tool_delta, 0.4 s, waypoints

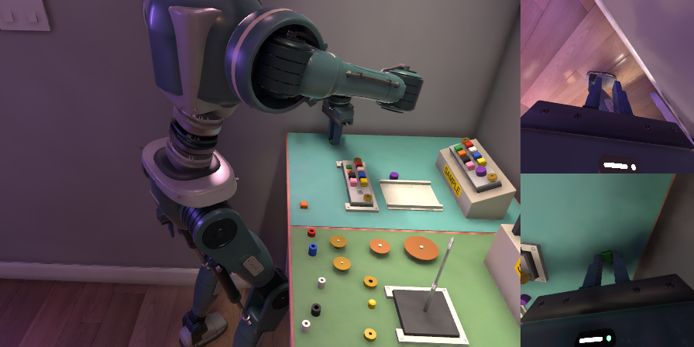R 238 635 1104, 0 100 0, -33 0 94, 20. L -304 1051 1117, -1 100 -3, 84 3 55, 21. Base. Camera 1454, 1 57 82, 100 -1 0

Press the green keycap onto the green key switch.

R500500491500500500492 B500500500
